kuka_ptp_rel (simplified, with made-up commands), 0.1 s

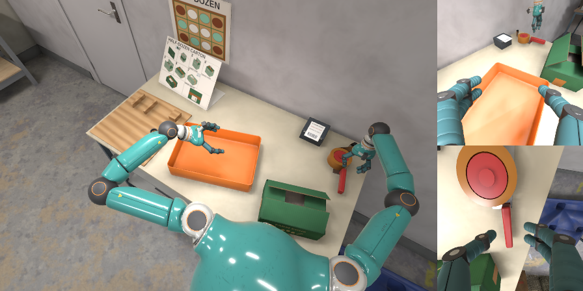R joints 109 55 -77 53 99 -99 112, 625 -293 112, -15 0 -99, -1 -100 0, 46, tips 0 -32 145, 12 31 147, -12 31 147. L joints 135 129 -102 126 -47 48 -134, 434 304 266, 51 -64 -58, -82 -57 -10, 95, tips 0 57 145, 12 -56 146, -12 -56 146. Torso joints 404. Base. Camera -130 66 1117, 52 22 -83, 38 -93 -1

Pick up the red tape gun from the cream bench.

R: PTP_REL {A1 0.03, A2 0.03, A3 0.00, A4 0.17, A5 0.00, A6 -0.01, A7 0.15}
R: GRIP(46.4)
L: PTP_REL {A1 0.02, A2 0.11, A3 -0.05, A4 -0.04, A5 0.09, A6 0.07, A7 -0.16}
L: GRIP(95.6)
SET_base({forward 1.9, left -3.6, turn_left 0.37})
